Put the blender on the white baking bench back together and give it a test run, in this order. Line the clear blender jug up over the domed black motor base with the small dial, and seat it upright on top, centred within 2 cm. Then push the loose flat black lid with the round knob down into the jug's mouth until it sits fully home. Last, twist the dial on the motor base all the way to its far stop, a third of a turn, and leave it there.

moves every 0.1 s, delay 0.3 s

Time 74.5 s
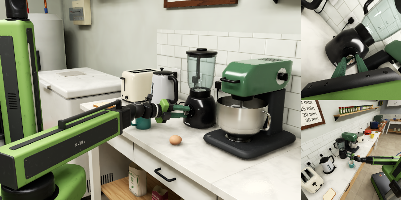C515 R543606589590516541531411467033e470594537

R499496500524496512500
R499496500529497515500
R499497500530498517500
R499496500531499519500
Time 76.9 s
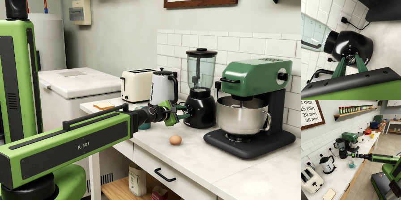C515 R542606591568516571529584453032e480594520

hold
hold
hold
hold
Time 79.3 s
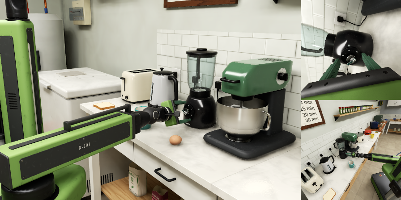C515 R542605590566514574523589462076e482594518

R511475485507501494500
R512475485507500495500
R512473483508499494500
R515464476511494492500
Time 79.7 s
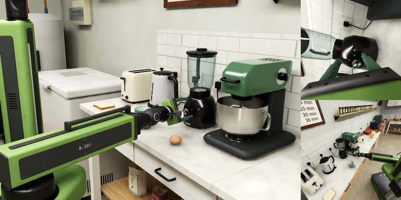C515 R545598586566504575529591469076e483594514

R517454467515489489500
R512452462515483488500
R505460462512478489500
R497474469507479493500
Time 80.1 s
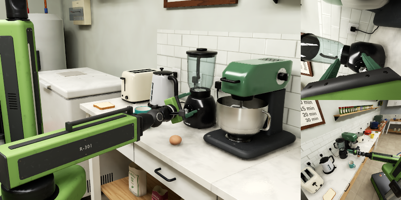C515 R549589580565491576537591480076e487594508

R493486475503481496500
R494493483501487498500
hold
hold
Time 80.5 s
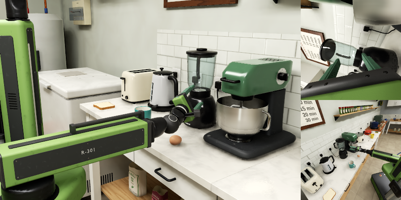C515 R550580569545477586547588499076e499594494

hold
hold
hold
hold
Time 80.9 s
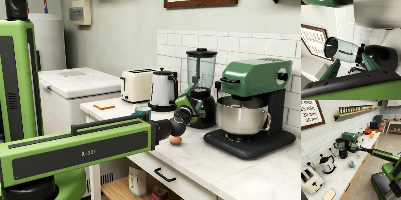C515 R549579567539477589548588502076e501594491

hold
hold
hold
hold
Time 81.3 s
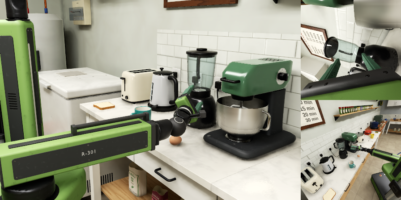C515 R549579567539476589548588502076e501594491

hold
hold
hold
hold
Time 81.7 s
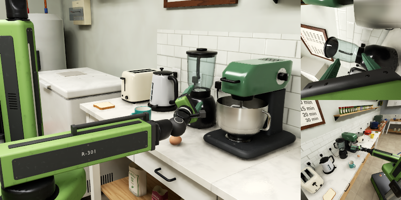C515 R549579567539476589548588502076e501594491

hold
hold
hold
hold
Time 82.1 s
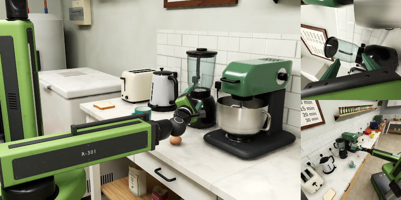C515 R549579567539476589548588502076e501594491

hold
hold
hold
hold
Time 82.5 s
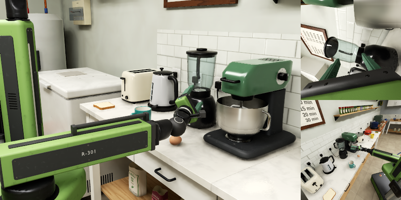C515 R549579567539476589548588502076e501594491

hold
hold
hold
hold
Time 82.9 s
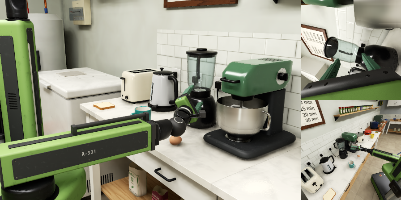C515 R549579567539476589548588502076e501594491

hold
hold
hold
hold
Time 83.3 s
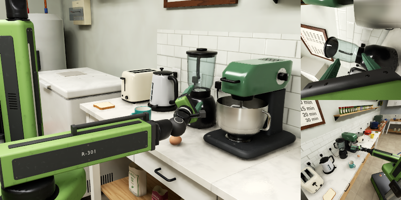C515 R549579567539476589548588502076e501594491

done
